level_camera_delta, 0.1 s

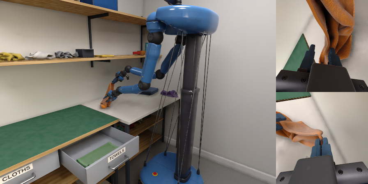R -256 345 1718, -72 65 24, -36 -64 68, 6. L -318 499 1606, -69 55 48, 63 78 1, 35. Base. Camera 1383, 0 25 97, 100 -1 0

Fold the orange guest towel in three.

R500500500500500500501 L499505507500500500500 B500500500
